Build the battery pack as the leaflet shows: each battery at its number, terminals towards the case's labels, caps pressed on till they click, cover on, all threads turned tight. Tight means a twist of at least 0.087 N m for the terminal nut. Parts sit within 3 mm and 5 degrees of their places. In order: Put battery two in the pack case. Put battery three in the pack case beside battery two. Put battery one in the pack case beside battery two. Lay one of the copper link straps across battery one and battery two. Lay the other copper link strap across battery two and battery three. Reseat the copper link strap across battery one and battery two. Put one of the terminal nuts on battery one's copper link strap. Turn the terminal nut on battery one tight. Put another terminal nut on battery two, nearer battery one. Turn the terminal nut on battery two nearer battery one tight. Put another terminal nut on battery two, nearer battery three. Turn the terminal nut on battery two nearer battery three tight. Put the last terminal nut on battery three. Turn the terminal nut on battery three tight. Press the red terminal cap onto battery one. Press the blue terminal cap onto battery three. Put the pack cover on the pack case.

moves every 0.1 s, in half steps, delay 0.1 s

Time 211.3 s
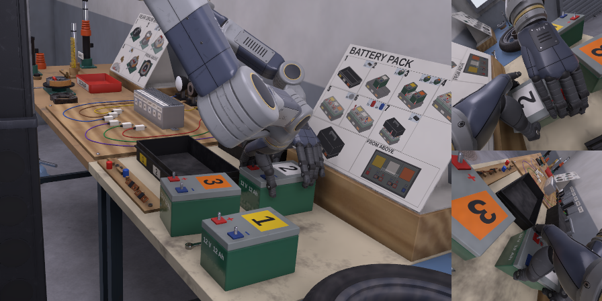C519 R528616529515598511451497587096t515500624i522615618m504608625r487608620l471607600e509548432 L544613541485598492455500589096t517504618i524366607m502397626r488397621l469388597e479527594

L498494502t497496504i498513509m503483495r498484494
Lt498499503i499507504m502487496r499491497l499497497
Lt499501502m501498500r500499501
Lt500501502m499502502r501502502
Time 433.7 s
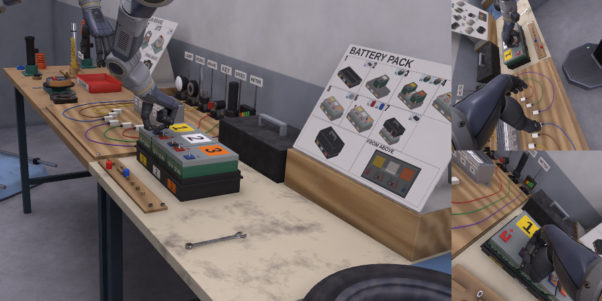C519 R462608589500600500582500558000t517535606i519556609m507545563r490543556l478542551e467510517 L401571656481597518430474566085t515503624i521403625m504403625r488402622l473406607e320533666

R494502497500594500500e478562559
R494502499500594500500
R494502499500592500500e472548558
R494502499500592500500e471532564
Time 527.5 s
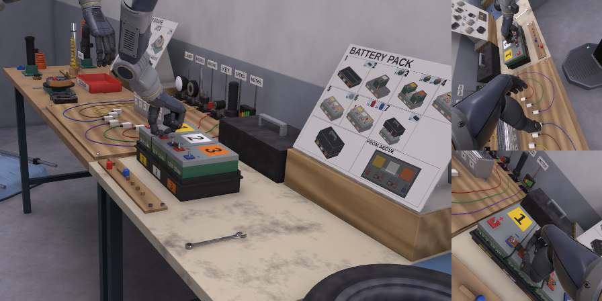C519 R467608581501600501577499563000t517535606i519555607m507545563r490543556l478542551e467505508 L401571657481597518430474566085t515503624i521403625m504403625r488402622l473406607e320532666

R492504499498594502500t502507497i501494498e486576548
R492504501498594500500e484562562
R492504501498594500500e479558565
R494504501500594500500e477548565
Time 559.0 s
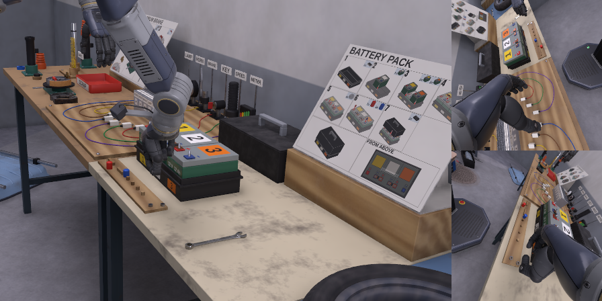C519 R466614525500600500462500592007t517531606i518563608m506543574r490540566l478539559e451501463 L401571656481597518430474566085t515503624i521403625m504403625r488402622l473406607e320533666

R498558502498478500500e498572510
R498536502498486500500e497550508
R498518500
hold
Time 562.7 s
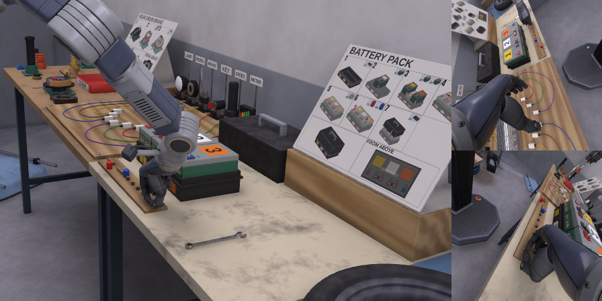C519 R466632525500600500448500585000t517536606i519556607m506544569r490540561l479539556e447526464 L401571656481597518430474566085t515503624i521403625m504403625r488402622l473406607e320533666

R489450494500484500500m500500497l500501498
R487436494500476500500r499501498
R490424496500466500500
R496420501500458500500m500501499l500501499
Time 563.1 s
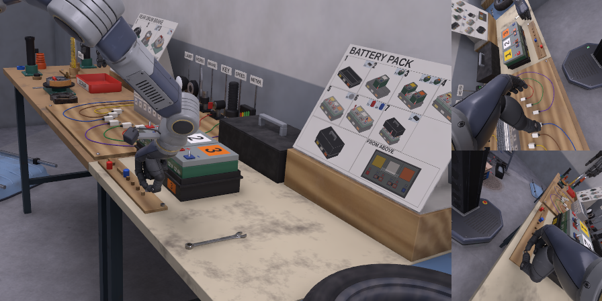C519 R464621524501600500438500579000t517536606i519556607m506544565r490540559l479540553e448518462 L401571656481597518430474566085t515503624i521403625m504403625r488402622l473406607e320533666

R500420510500450502500
R503426521500442502500r500502499
R507450546500438500500
R511476569500436500500
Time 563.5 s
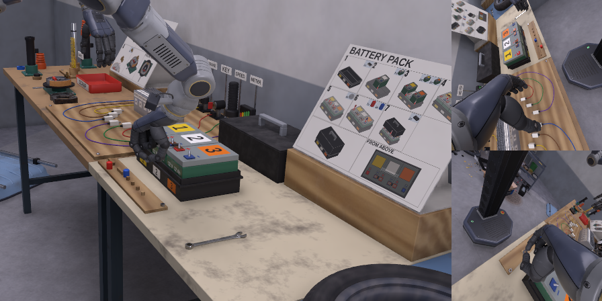C519 R464604526500600501413500550000t517536606i519556608m506544564r490541558l478541552e454506468 L401571656481597518430474566085t515503624i521403625m504403625r488402622l473406607e320533666

R513492579500436500500
R515498582500438500500
R515500580500438500500
R513498579500438500500
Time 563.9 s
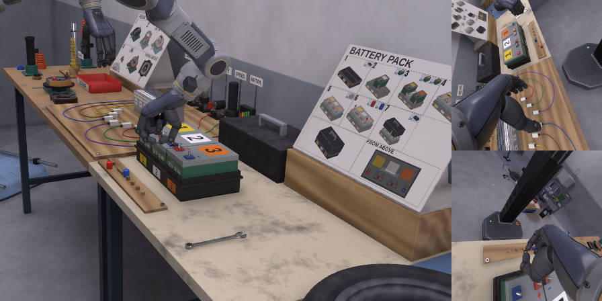C519 R468601543500600501400500504000t517536606i519556607m506544564r490542557l478541552e465507491 L401571657481597518430474566085t515503624i521403625m504403625r488402622l473406607e320533666

R511498579500440498500
R512500575500444498500
R512500563498450498500
R508504550500460498500
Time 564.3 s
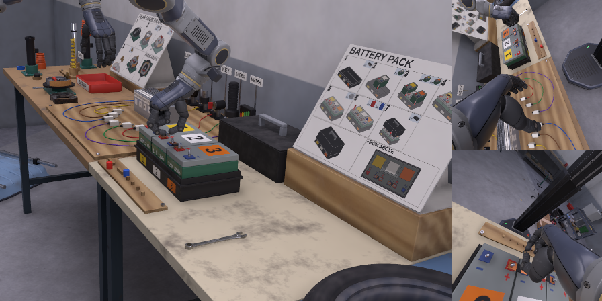C519 R471601560500600501409500459000t517536606i519556607m506544564r490542557l478541552e467510517 L401571657481597518430474566085t515503624i521403625m504403625r488402622l473406607e320533666

R505512531500476498500
R502518512500488500500
R500514500
hold
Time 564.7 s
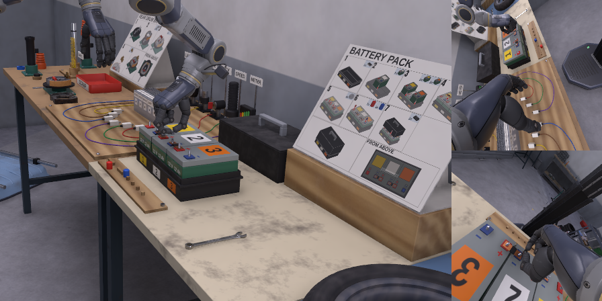C519 R472604569499600500420500440000t517536606i519556607m506544564r490542557l478541552e464514530 L401571657481597518430474566085t515503624i521403625m504403625r488402622l473406607e320533666

R500498498500500498500
hold
hold
R498500498
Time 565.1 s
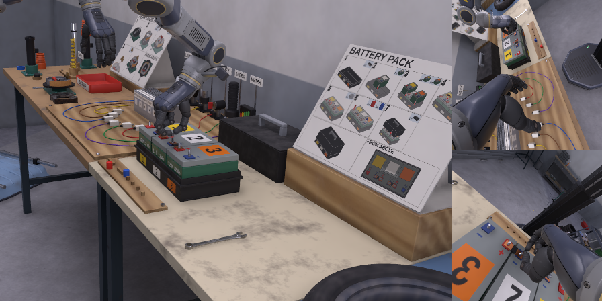C519 R472604569500600500420500440000t517536606i519556607m506544564r490542557l478541552e464513530 L401571657481597518430474566085t515503624i521403625m504403625r488402622l473406607e320533666

hold
R499500496
hold
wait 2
R498504498
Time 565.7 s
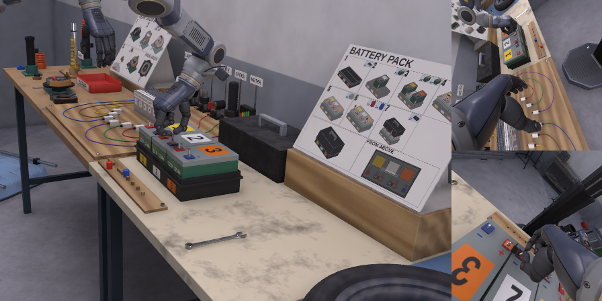C519 R472604568500600500420500440000t517536606i519556607m506544564r490542557l478541552e464513530 L401571657481597518430474566085t515503624i521403625m504403625r488402622l473406607e320533666

R496510497
R496512499
R498510500
R498510498
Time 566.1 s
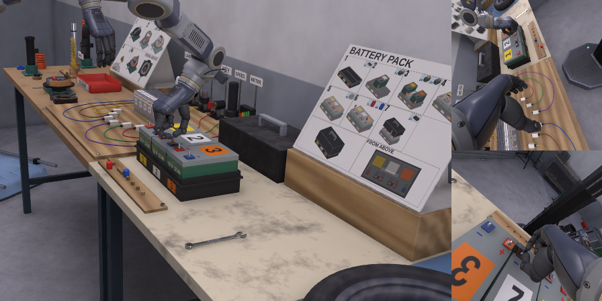C519 R472606569500600500420500440000t517536606i519556607m506544564r490542557l478541552e463515530 L401571657481597518430474566085t515503624i521403625m504403625r488402622l473406607e320533666

R498508498
R498504498
hold
hold
R500502498500542500500
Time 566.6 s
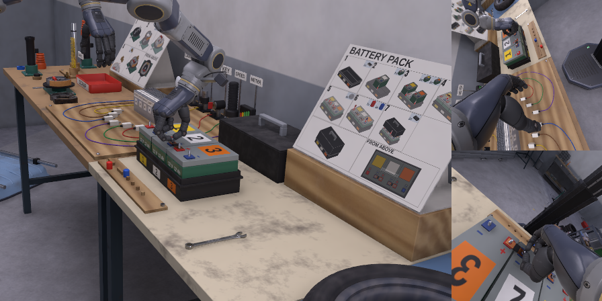C519 R472607569500600500420500440000t517535606i519556607m506544564r490542557l478541552e463516531 L401571657481597518430474566085t515503624i521403625m504403625r488402622l473406607e320533666

R502502498500584500500
R502500498502596500500
R503500496502598500500
R503500496502600502500
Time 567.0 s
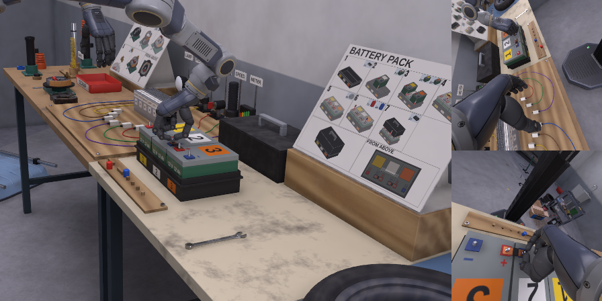C519 R473607569501600500400501503000t517536606i519556607m506544564r490542557l478541552e465518516 L401571657481597518430474566085t515503624i521403625m504403625r488402622l473406607e320533666

R503500496500600502500
R503500496500598500500
R503500494502598500500e489486405
R503500494502600500500
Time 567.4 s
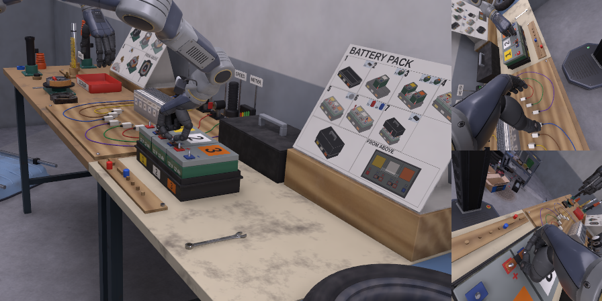C519 R474607569500600500422500563000t517536606i519556607m506544564r490542557l478541552e465518500 L401571657481597518430474566085t515503624i521403625m504403625r488402622l473406607e320533666

R501500494500600500500
R501500494500598500500
R501500494502594500500
R499500494502570500500
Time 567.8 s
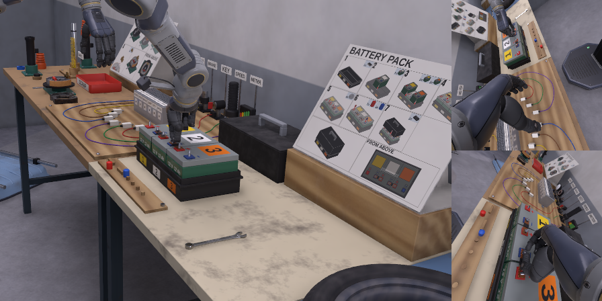C519 R474607568500600500494500600000t517536606i519556607m506544564r490542557l478541552e463506486 L401571656481597518430474566085t515503624i521403625m504403625r488402622l473406607e320533666

R499500496500542500500
R498500498500528500500t501503499i501496499
R496500497500526500500
R496500497500526500500
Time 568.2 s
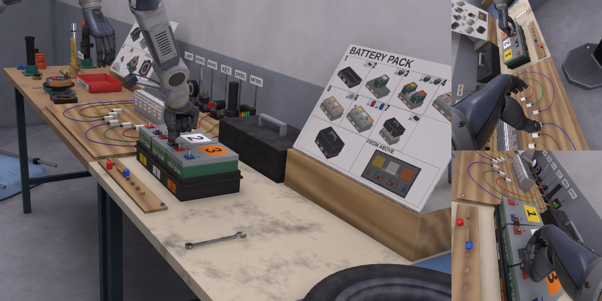C519 R474607568500600500518500598000t517536606i519556608m506544564r490542557l478541552e464499490 L401571657481597518430474566085t515503624i521403625m504403625r488402622l473406607e320533666

R496500497500526500500
R498500498500526500500e503488521
R498500500500540500500e503498517
R498500498500568500500e505508521
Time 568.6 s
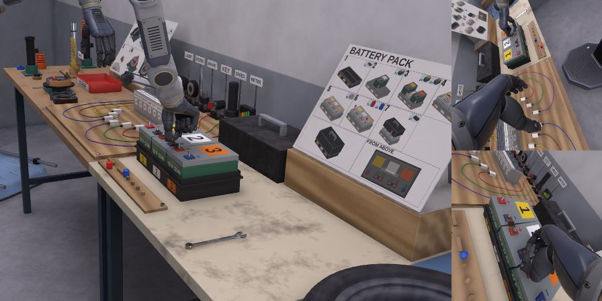C519 R475607568500600501539499592000t518535606i519555608m506544564r490542557l478541552e465493497 L401571657481597518430474566085t515503624i521403625m504403625r488402622l473406607e320533666

R497502495500588500500e505536507
R495502495500596500500e501580480
R495502495498598500500e491626466
R495502495498598502500e487628492
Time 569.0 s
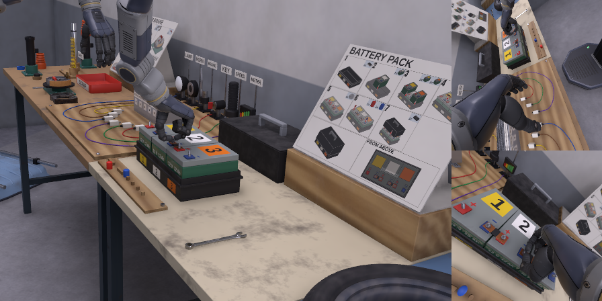C519 R474607567500600501587499549000t517535606i519555608m506544564r490542557l478541552e466501497 L401571657481597518430474566085t515503624i521403625m504403625r488402622l473406607e320533666

R494502497500598502500
R494502497500598500500e492574560
R494502499498598500500
R494502499498598502500e488550571
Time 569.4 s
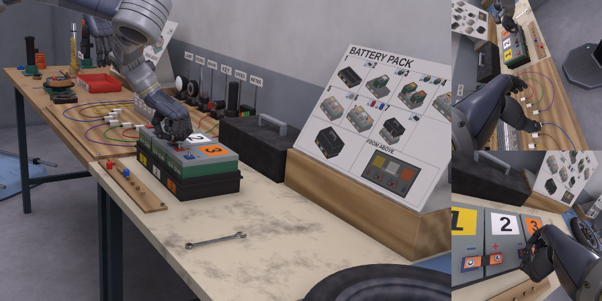C519 R473607567500600501597500478000t518535606i519555608m506544564r490542557l478541552e464523501 L401571657481597518430474566085t515503624i521403625m504403625r488402622l473406607e320533666

R494502499500580502500
R496502499500542500500
hold
hold
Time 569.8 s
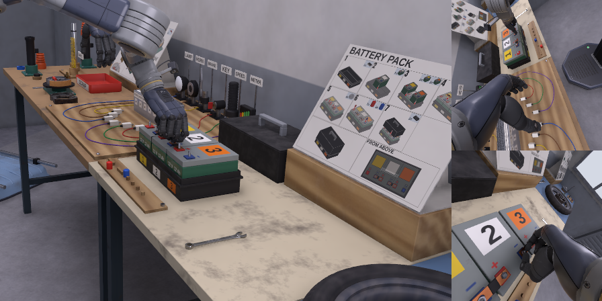C519 R473607567500600500577500436000t518535606i519555608m506544564r490542557l478541552e461532511 L401571657481597518430474566085t515503624i521403625m504403625r488402622l473406607e320533666

Ri500498499
Rt500501500i500499500
Rt500499500i500501500
Rt500498500i500502500
Rt500496501i500504500
Rt500495500i500505500
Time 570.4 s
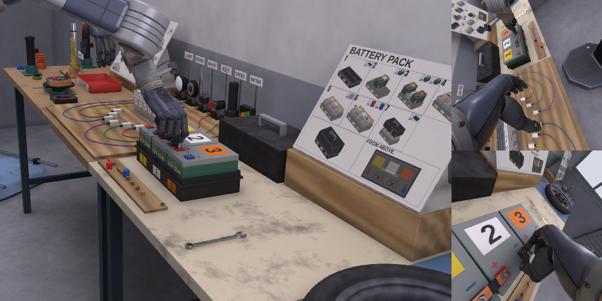C519 R472608566500600500577500436002t518534606i519557608m506544564r490542557l478541552e461532511 L401571657481597518430474566085t515503624i521403625m504403625r488402622l473406607e320533666

Rt500497500i499505500m500500502r500499502l500499501
Rt500499500m500499505r500498503l501498503
R500498500500496500500i499502500m500500506r500498504l501497503e504492501
R502496500500460500500m500500506r500498504l500499505e511472484
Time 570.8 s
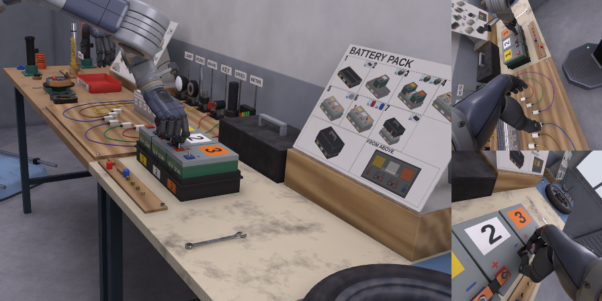C519 R473608567500600500577500437007t518531606i518562608m506544568r490541560l479539554e461532511 L401571657481597518430474566085t515503624i521403625m504403625r488402622l473406607e320533666

R504496501502420500500m500500505
R502494498502402500500r500500502e516438440
R500494498500396500500r500500502l501500502
R500496498500396498500r500500502e505432434
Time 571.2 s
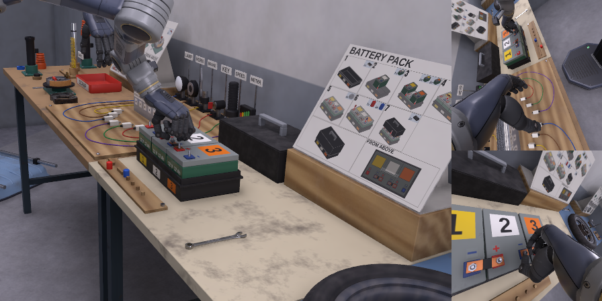C519 R473607567500600500600500491007t518531607i518563608m506544573r490540563l478539558e464523503 L401571657481597518430474566085t515503624i521403625m504403625r488402622l473406607e320533666

R500498500502396500500r500500502
R500498500502396500500m500500501e490448438
R500498500502396500500r500501501
R500498500502396500500
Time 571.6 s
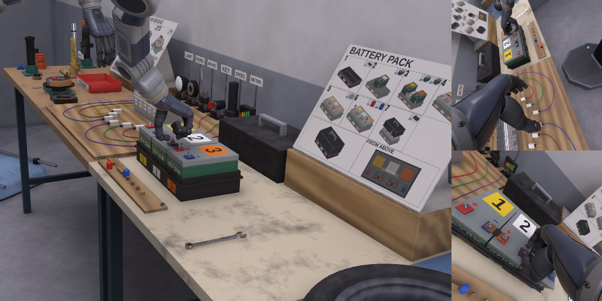C519 R474607567500600500576500565007t518531607i518563608m506544574r490540565l479539559e464509489 L401571657481597518430474566085t515503624i521403625m504403625r488402622l473406607e320533666

R502498502502396498500
R501498504502398500500
R501496504502398500500e510472560
R499496504502396500500e508510538
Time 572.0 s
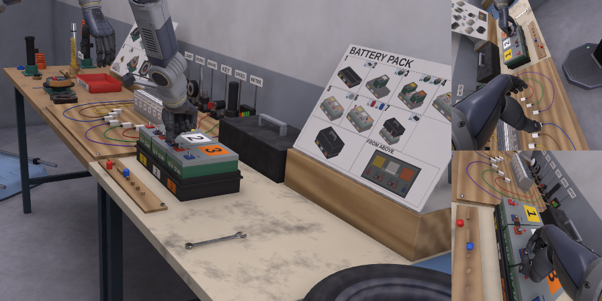C519 R474607568500600500508500600007t518531607i518563608m507544574r490540566l479539560e465495495 L401571656481597518430474566085t515503624i521403625m504403625r488402622l473406607e320533666

R496498501500396500500e508544524
R496498499500396500500e507566519 Le502500500
R498500500500398500500e503580529 Le502502500
R498502500498398500500e501572553
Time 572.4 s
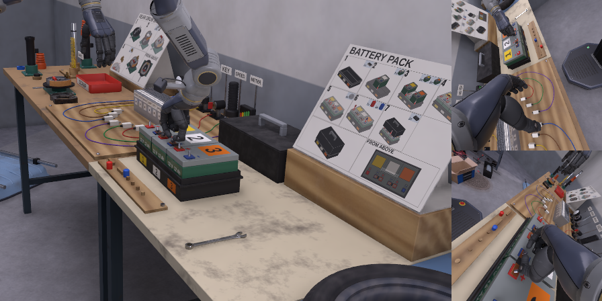C519 R473607568500600501434499575007t518531607i518563608m507544574r490540566l479539560e467501500 L401571656481597518430474566085t515503624i521403625m504403625r488402622l473406607e320533666

R498500500498398500500e500558577
R496500501498398500500
R493502503500396500500
R493504503500396500500e484520595
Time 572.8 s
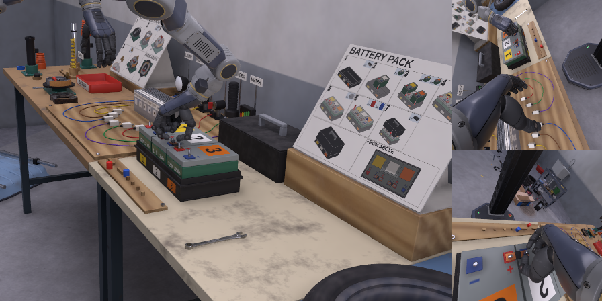C519 R473607568500600500400500507007t518531607i518563608m507544574r490540566l479539560e466513514 L401571657481597518430474566085t515503624i521403625m504403625r488402622l473406607e320533666

R494506501500402500500
R494504501500436500500
R496502501500476500500e493510519
R498500500
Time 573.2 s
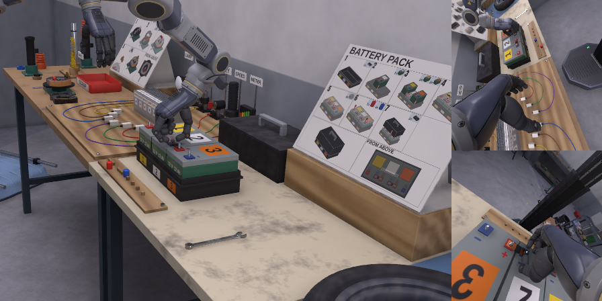C519 R473608568500600500413500451007t518531607i518563608m507544574r490540566l479539560e464515530 L401571657481597518430474566085t515503624i521403625m504403625r488402622l473406607e320533666

hold
Rt500503500i500497500
Rt500505500i501495500
hold
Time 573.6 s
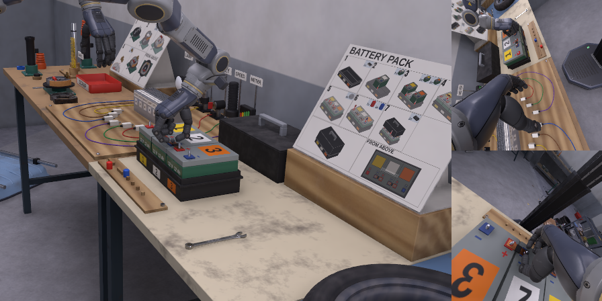C519 R473608568500600500413500450004t518533607i518561608m507544574r490540566l479539560e463516530 L401571657481597518430474566085t515503624i521403625m504403625r488402622l473406607e320533666

Ri501495500
Rt499500500i500495500
Rt500497500i499500500
Rt500500498i500499498m500500499
Rt501503497i501497497m500500497r500500497l500500498
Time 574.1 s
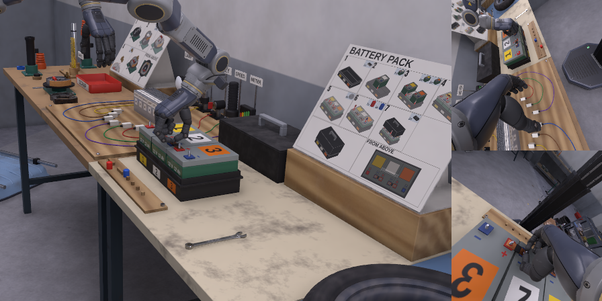C519 R473608568500600500413500450002t517534607i518557608m507544574r490540566l479539560e463516530 L401571657481597518430474566085t515503624i521403625m504403625r488402622l473406607e320533666

R498500498500504500500t501505497i501495497l501500497
R500500498500536500500m500500497r500500497
R500500498500574500500t500504499i501494498m500500497r500500497l501501497
R502500498500590500500m500500497r500500497
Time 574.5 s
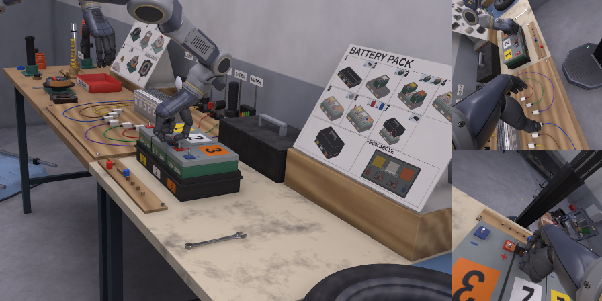C519 R473608569500600500403500476000t518535605i519557607m507544571r490540562l480539556e465517524 L401571657481597518430474566085t515503624i521403625m504403625r488402622l473406607e320533666

R502500498500594500500m500500497l500500498
R503500496500596500500m500500497r500500497l500500498
R503500496502596500500m500500497l500500498
R503500496502596500500m500500497r500501497l500501498
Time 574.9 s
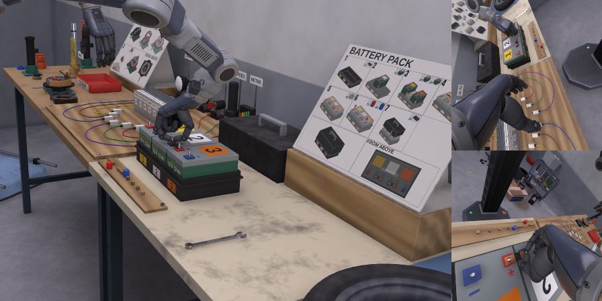C519 R473608569500600500407500538000t517535605i519556608m507544567r490540559l479539554e466517510 L401571657481597518430474566085t515503624i521403625m504403625r488402622l473406607e320533666

R503500496500596500500e490482415
R501502496500596500500m500500497l500501499
R501502494502596500500m500501498r499501499l500501499
R501500494502596500500
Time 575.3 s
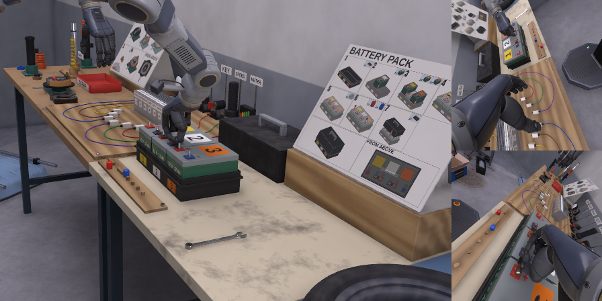C519 R474608569500600500456500590000t517535605i519556608m507544564r490541557l479540552e464513491 L401571656481597518430474566085t515503624i521403625m504403625r488402622l473406607e320533666

R499500496500594500500
R499502496500572500500r500501499l500501499
R499502496500546500500
R499500496500532500500
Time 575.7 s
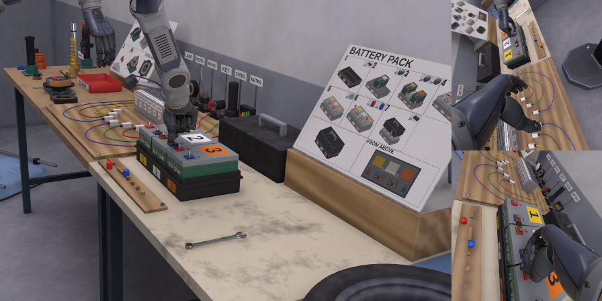C519 R474608568500600500515500599000t517535605i519556608m507545563r490542556l478542551e464500490 L401571657481597518430474566085t515503624i521403625m504403625r488402622l473406607e320533666

R499500496500530500500
R498500498500530500500e505482533
R498500498500530500500e503494521
R498500498500548500500t501506498i501493496r500501500e503504519
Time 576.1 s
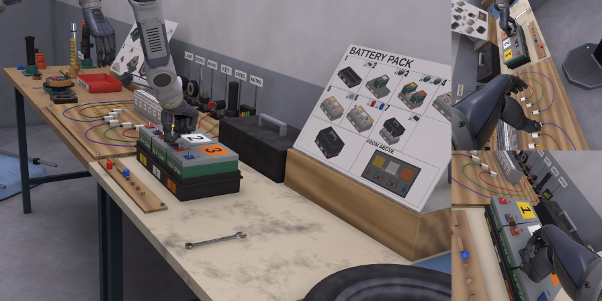C519 R474608568499600501540500592000t517535605i519556608m507545563r490542556l478542551e466494498 L401571657481597518430474566085t515503624i521403625m504403625r488402622l473406607e320533666

R498500498500572500500e505516521
R499502496500588500500e504550501
R496502497500594500500e498596473
R497502495498594502500e492614485
